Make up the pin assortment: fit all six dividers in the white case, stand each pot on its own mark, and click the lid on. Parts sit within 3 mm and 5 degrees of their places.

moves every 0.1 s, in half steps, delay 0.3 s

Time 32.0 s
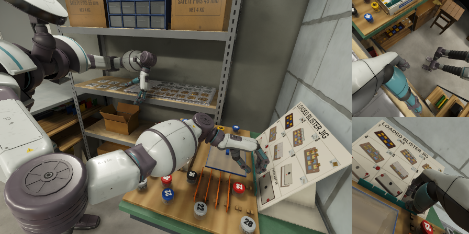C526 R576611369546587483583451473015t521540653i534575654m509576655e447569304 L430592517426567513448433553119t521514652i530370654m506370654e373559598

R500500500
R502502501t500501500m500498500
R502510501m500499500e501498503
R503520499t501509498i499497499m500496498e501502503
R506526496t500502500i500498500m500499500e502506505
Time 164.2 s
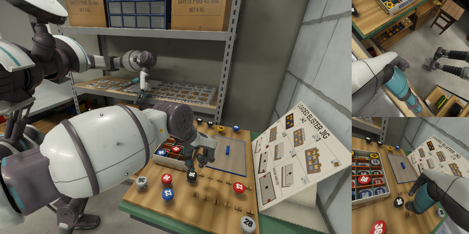C526 R523603360498600504590500545008t521538653i523578655m509554593e415550272 L430592517426567512448433553119t521514652i530370654m506370654e373559598

hold
R499502502t500498500i499502500
R493514514
R486528529i500502500
R483538534
R487540530e508508506
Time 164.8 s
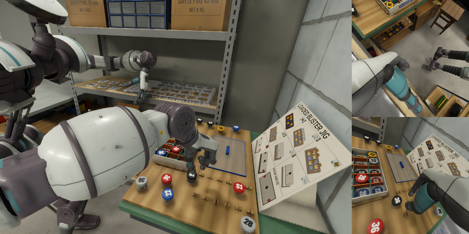C526 R523603359498600503590500544008t521538653i523578655m509554593e414550272 L430592517426567513448433553119t521514652i530370654m506370654e373559598

R491536518
R496528507
R499518502
hold
R500500500
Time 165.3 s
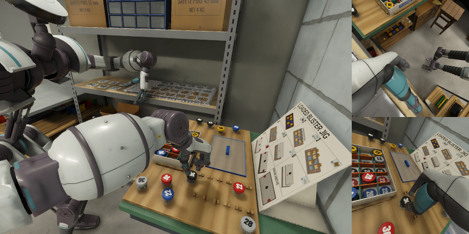C526 R520611366498600503590500544011t521536653i523580655m509554593e415553273 L430592517426567513448433553119t521514652i530370654m506370654e373559598

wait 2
Rt500504500i500496500
Rt500505500i500495500
Ri500494500
Rt500505500i501494500
Rt500504500i501494500
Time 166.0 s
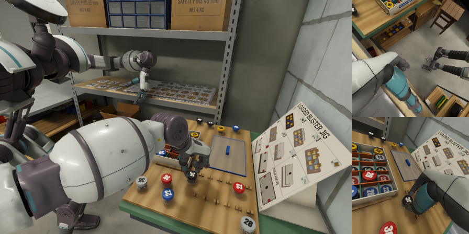C526 R520613366498600503590500544009t521537653i523579655m509554593e415554273 L430592517426567513448433553119t521514652i530370654m506370654e373559598

Rt500499500i501494500
Rt500502499i500497499
Rt501506498i501494497m500500498
Rt501510497i501491496m500499496
Rt501511497
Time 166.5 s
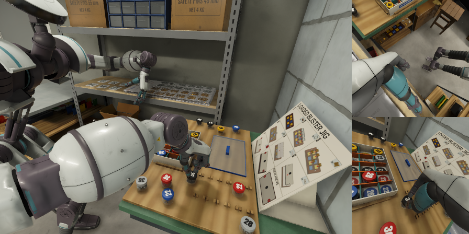C526 R520613366498600503590500544003t521540654i524573656m509554593e415554273 L430592517426567513448433553119t521514652i530370654m506370654e373559598

Rm500500496
Rm500500496
Rm500500496
hold
R500494500m500500496
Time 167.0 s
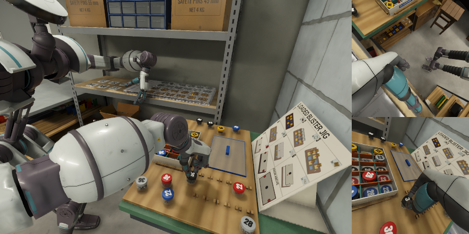C526 R520613366498600503590500544003t521540653i524573655m509554588e415554273 L430592517426567513448433553119t521514652i530370654m506370654e373559598

R500478500
R498452504t501509498i501491498m500500496
R495428511t501506499i501494499m500501497
R483426534t501505499i501495499m500502499
R471444568m500501501e527484513
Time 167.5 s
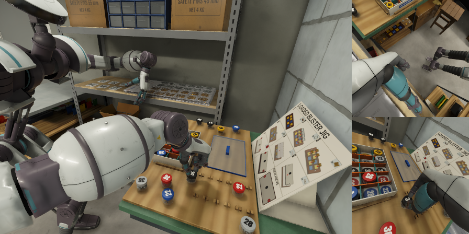C526 R520610366498600503590500544003t521540653i524573655m509554583e415553273 L430592517426567513448433553119t521514652i530370654m506370654e373559598

R457472595i501495498m500500502
R454490605
R452498606t501506498i501494498
R453500604t501507498i501493498e552510539
R454500602t501508498i501492498m500501499e555510546
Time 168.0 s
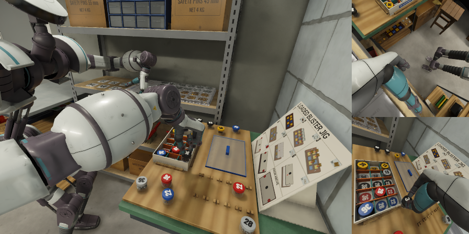C526 R513597381498600503590500544004t521540654i524573655m509555582e420550275 L430592517426567513448433553119t521514652i530370654m506370654e373559598

R454500600t501509498m500501498e556510548
R459504591t501510497i502490497m500501497e552516548
R465506579e547512546
R471510562t501510497
R478518545m500500499
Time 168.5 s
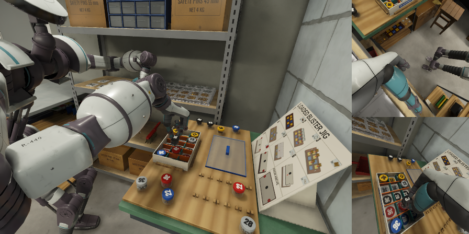C526 R502597406498600503590500544004t522540653i524573655m509556581e433553286 L430592517426567513448433553119t521514652i530370654m506370654e373559598

R487516527t501509498i501491497
Rt500506499i500494498
Rt500505499i500495498m500500502
R500500500m500499503
Rm500499504
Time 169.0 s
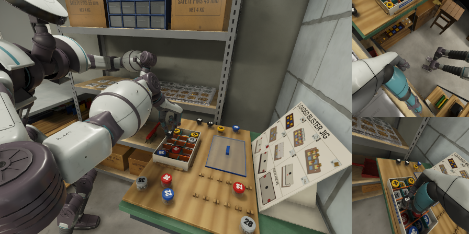C526 R497600419498600503590500544004t521540653i525573655m509556579e442556294 L430592517426567513448433553119t521514652i530370654m506370654e373559598

R500504500
R502520501
R502536501
R502546501
R503544499
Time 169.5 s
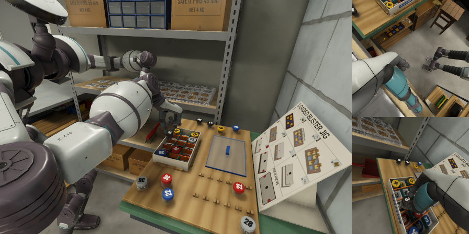C526 R497601419498600503590500544004t521540654i524573655m509555583e442557295 L430592517426567513448433553119t521514652i530370654m506370654e373559598

R500536500
R500524500e496506498
hold
R501504498
hold
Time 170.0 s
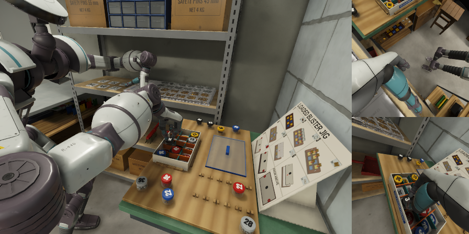C526 R497611419498600503590500545004t521540654i524573655m509555583e441562295 L430592517426567513448433553119t521514652i530370654m506370654e373559598

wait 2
Rt500505499i500496499m500500502
Rt500502499i500500499m500500503
R500498500t500499500i499504500m499501505
Rt500498500i499505500m499501505
Rm500501504
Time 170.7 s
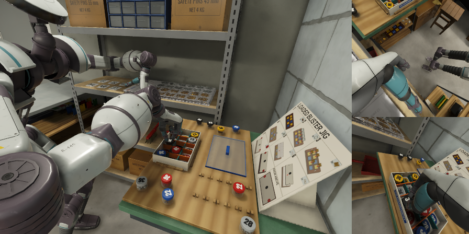C526 R497612419498600503590500544004t521540654i524573655m509555584e441562295 L430592517426567513448433553119t521514652i530370654m506370654e373559598

Rm500500503
Rm500500502
Rm500500502
Rm500499502
hold
R500498500
